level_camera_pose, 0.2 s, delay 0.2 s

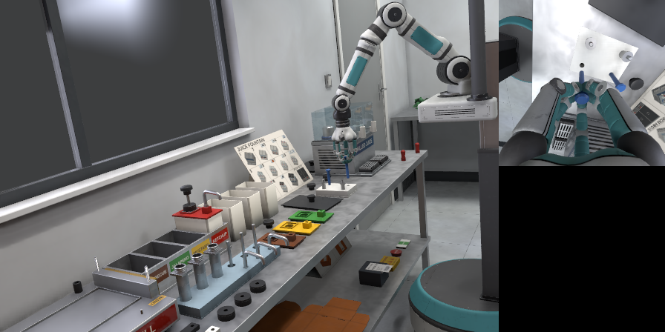R 365 471 2009, 0 100 0, -35 0 94, 7, tips 0 -12 145, 11 -3 147, 7 9 146, -7 9 146, -11 -4 147. Base. Camera 616, -3 21 98, 99 14 0
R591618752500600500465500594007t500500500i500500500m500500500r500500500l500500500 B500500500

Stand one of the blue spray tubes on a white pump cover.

R594594765500600500465500594000t500508495i483506490m492489492r509488491l516505490
